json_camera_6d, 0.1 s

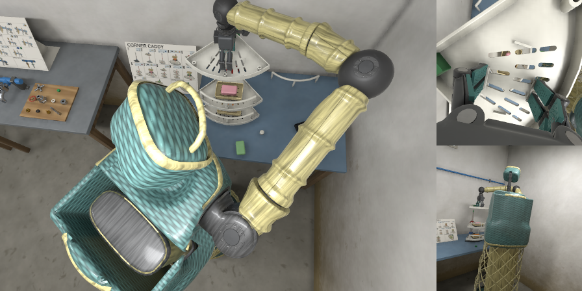R 40 -370 999, 6 35 93, -14 93 -34, 90. Base. Camera 1297, -6 -35 -94
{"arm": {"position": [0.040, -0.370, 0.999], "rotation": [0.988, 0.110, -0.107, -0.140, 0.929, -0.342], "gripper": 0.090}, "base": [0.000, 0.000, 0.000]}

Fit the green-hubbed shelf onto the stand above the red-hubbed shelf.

{"arm": {"position": [0.040, -0.367, 1.006], "rotation": [0.988, 0.110, -0.106, -0.141, 0.929, -0.341], "gripper": 0.075}, "base": [0.000, 0.000, 0.000]}
